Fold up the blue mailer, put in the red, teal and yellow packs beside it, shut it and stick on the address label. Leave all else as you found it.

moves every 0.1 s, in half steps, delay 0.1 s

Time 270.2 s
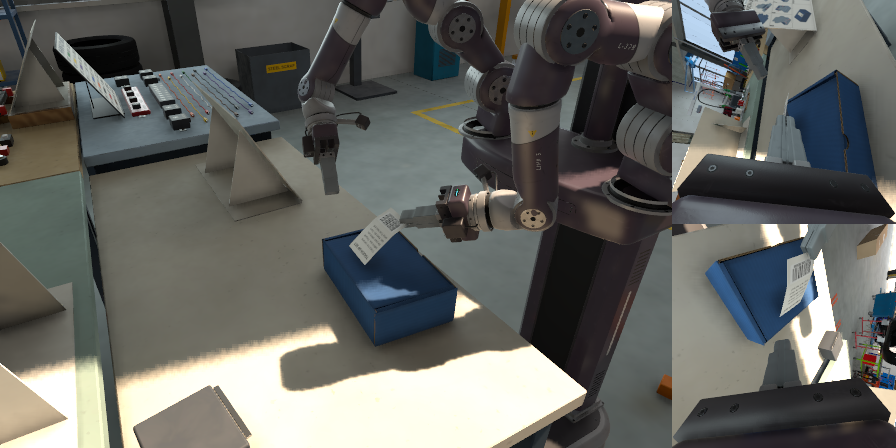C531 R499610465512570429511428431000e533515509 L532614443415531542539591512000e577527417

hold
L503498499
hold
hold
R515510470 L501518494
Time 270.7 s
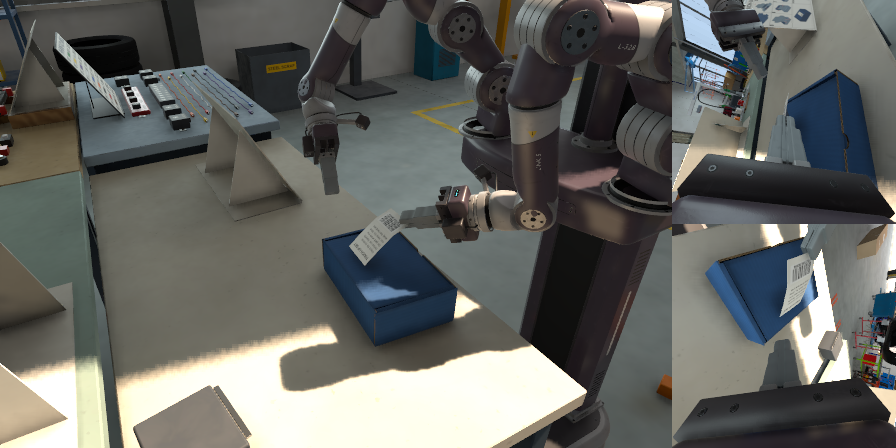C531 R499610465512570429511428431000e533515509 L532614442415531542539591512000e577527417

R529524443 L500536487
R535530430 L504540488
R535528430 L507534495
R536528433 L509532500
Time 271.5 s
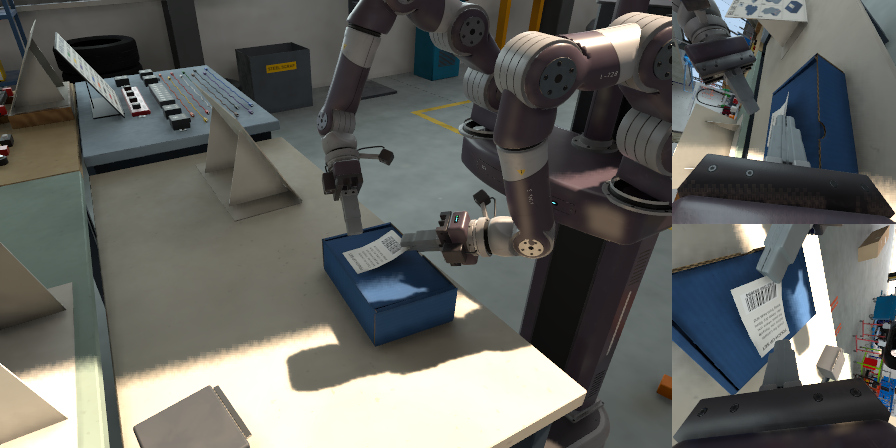C531 R510621440513570429512428431000e533520492 L533626441415531542539591512000e572540414

R510544485
R504536497
R503526499 L502498501500500500510
hold
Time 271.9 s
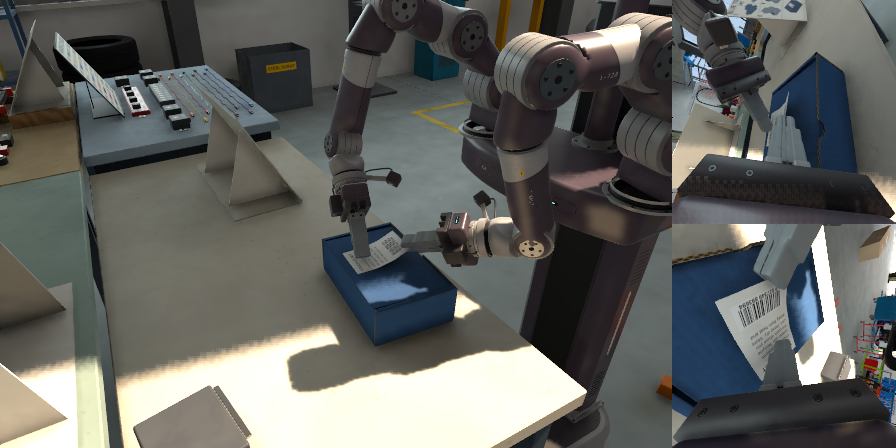C531 R512630435512569429512428432000e530526487 L533626441415531542539591512000e571541414

R502506501
hold
L502498501
L512498504
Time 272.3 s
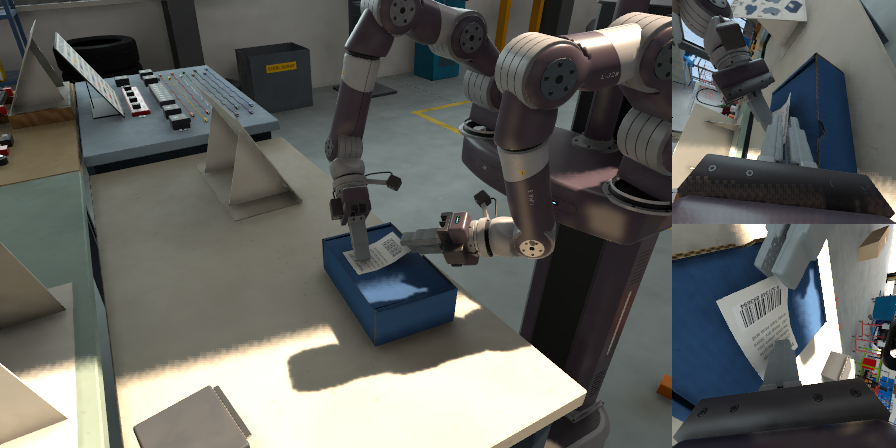C531 R513631435512569428512427432000e529528487 L533626441415531542539591512010e571541414

R502502501 L524496506
R503492499 L532494507
R506480501 L537492503
R526480511 L538482474
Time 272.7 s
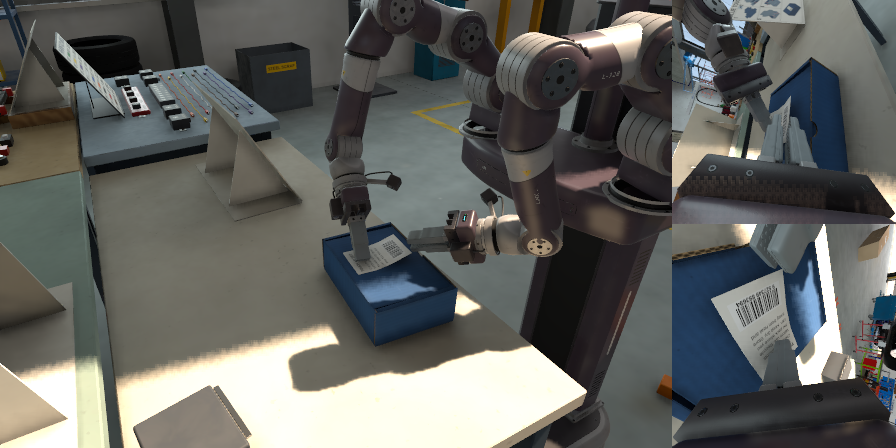C531 R513631435512569429512428432000e530527487 L537626442415532542540591512010e572541414

R546494519 L535474444
R537512512 L533472430
R514518503 L531474426
R502502501 L527474424
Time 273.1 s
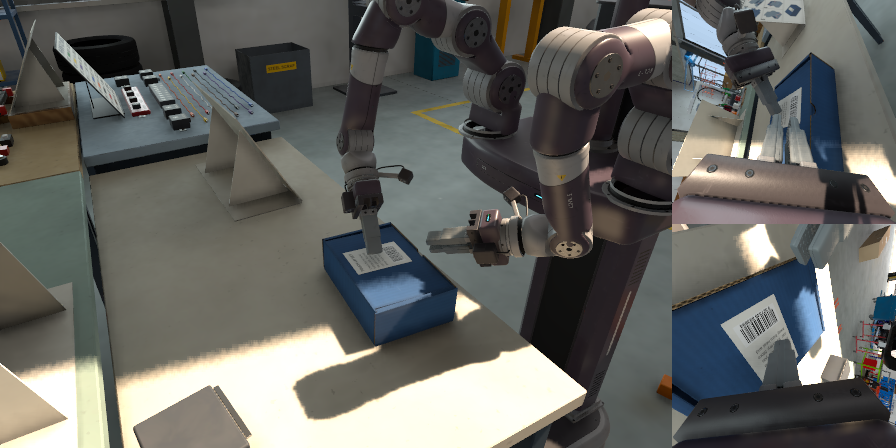C531 R519630438512569429512428432000e532524488 L545621432415531542539591512010e580537400

R505482503 L529472425
R528482512 L530472428
R546494519 L530474432
R534512513 L520484456
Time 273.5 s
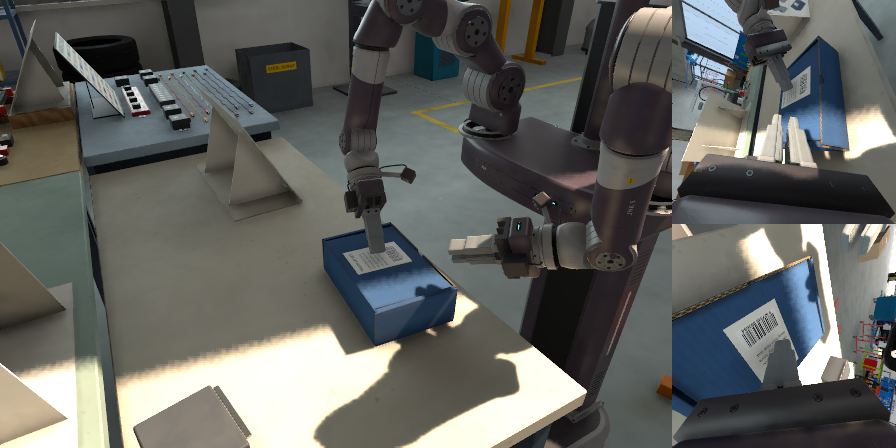C531 R521629439512569429512428432000e533523488 L551616416415531542539591512010e595529385

R513520505
R501504503 L498500499500500500500
R503482504 L499498502
R527480514
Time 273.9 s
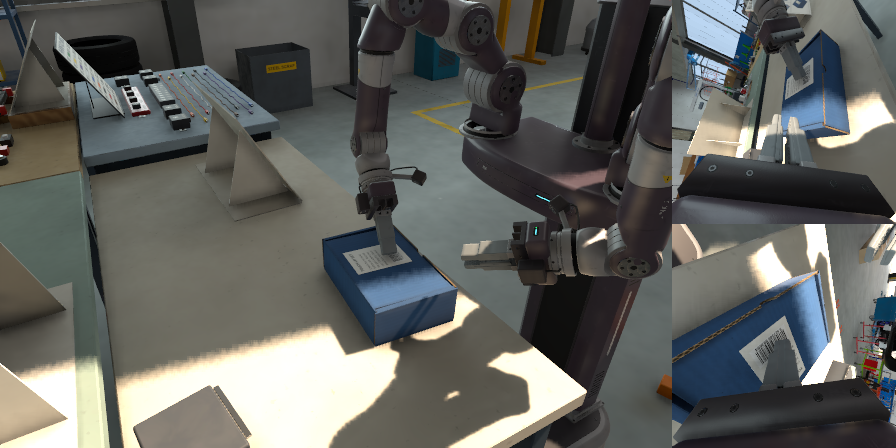C531 R525631440512569429512428432000e533524488 L553614410415531542539591512010e600527381

R546494519
R536512514
R513526505
R501520503
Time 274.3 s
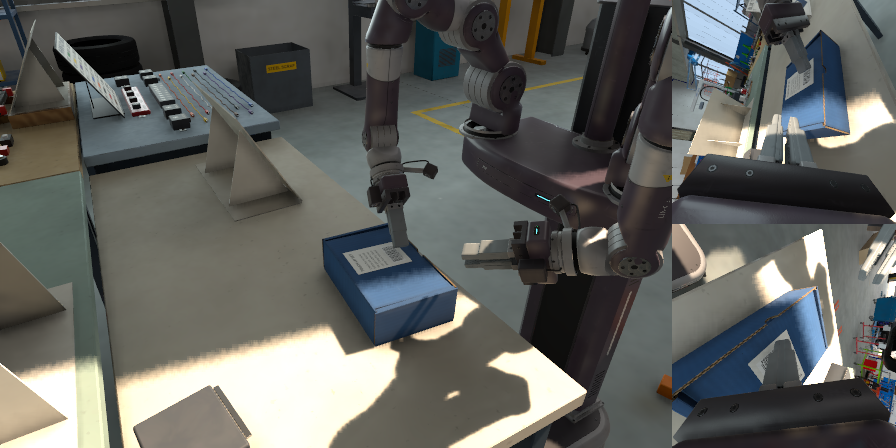C531 R532630443512569429512428432000e535522489 L554614410415531542539591512010e600527381

hold
hold
hold
hold
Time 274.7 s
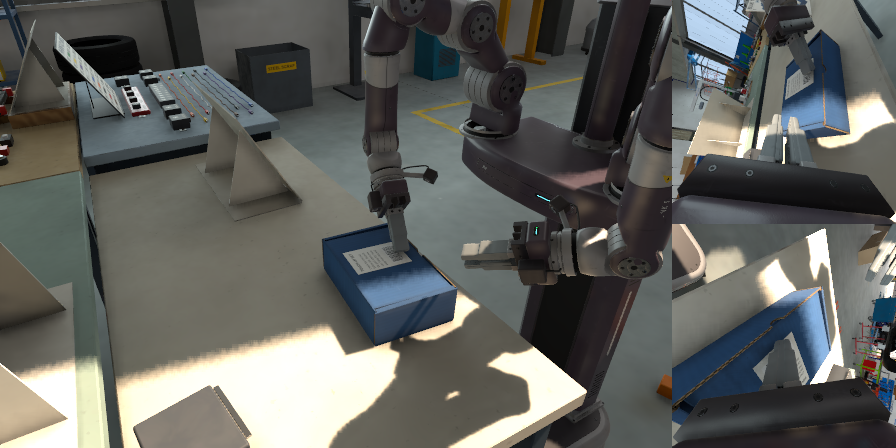C531 R532632443512569429512428432000e534524488 L554614410415531542539591512010e600527381

L500498504
hold
hold
hold
R501472503 L501498503500500500530
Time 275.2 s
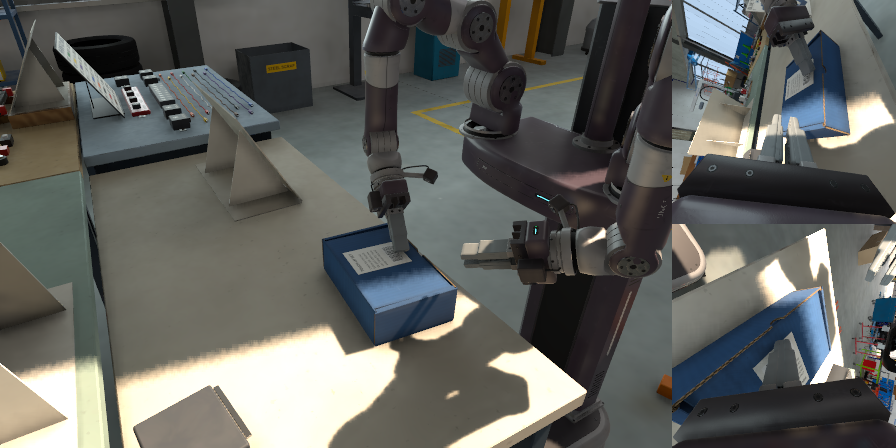C531 R532632443512569429512428432000e534524488 L554614411415531542539591512010e600527382

R500444504503500499540
R497430523
R495432545500500500500
R490442564 L502500501
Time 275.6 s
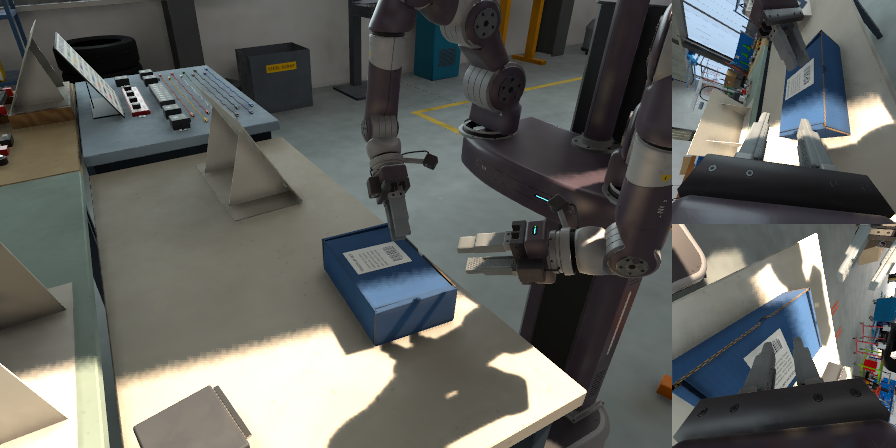C531 R532622445512570429512428431040e539515492 L553614411415531542539591512040e600527382

R485450578
R487454583
R487456583
R487456583
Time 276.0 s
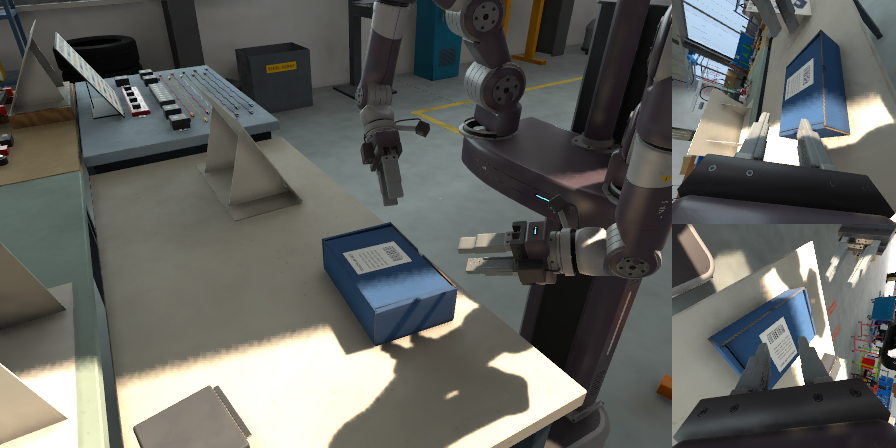C531 R529611460512569429512428432040e545506506 L553614411415531542539591512040e600527382

R489458580 L502498501
R493474548
R498492517
R501498503
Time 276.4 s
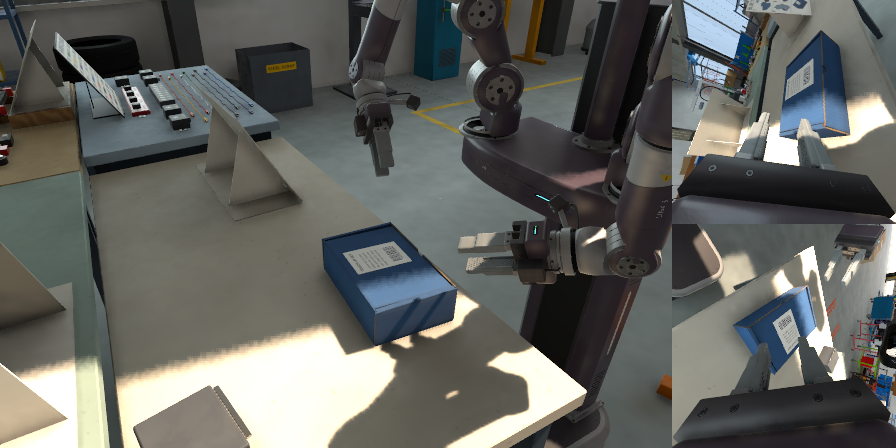C531 R526603475512569429512428432040e551502515 L554614411415531542539591512040e600527382

hold
hold
hold
L504498502
hold
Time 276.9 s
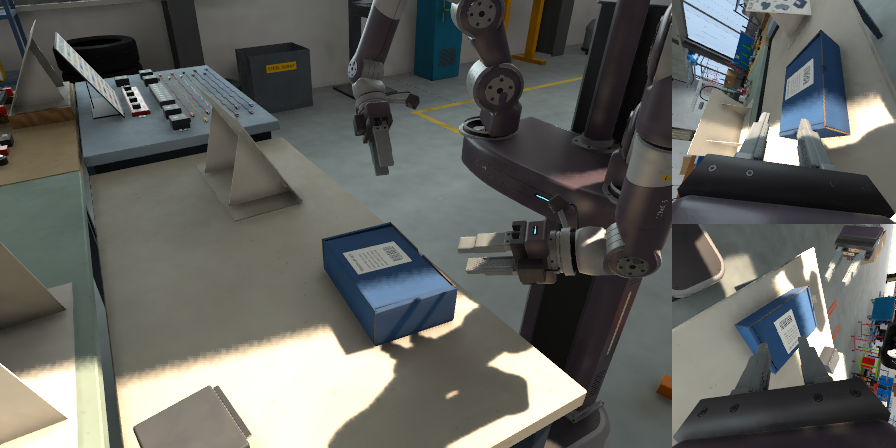C531 R526603476512570429512428431040e551502515 L553614411415531542539591512040e600527382

hold
hold
hold
hold
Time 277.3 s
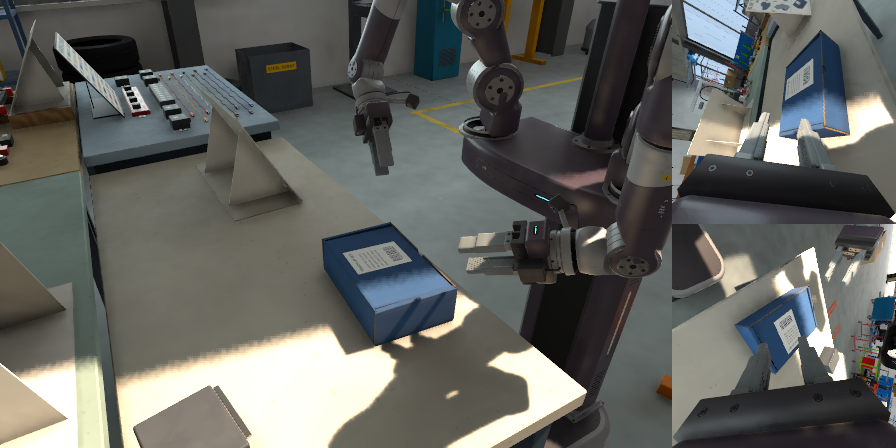C531 R526603476512570429512428431040e551502515 L554614411415531542539591512040e600527382

hold
hold
hold
hold
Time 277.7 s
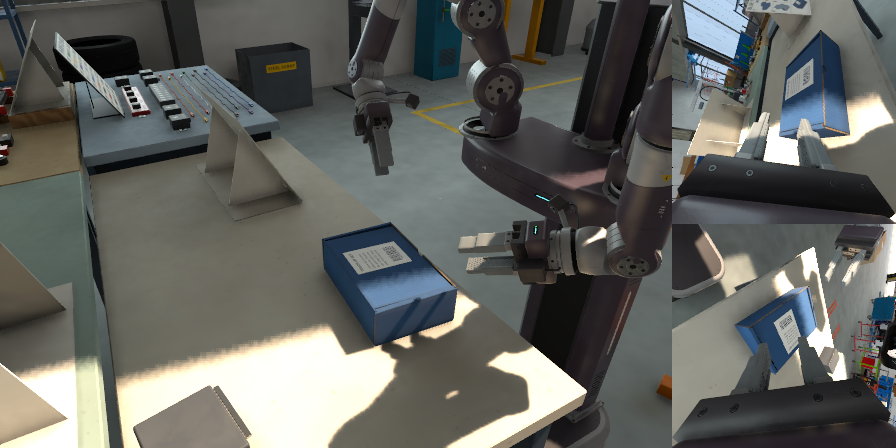C531 R526603476512570429512428431040e551502515 L554614411415531542539591512040e600527382

done
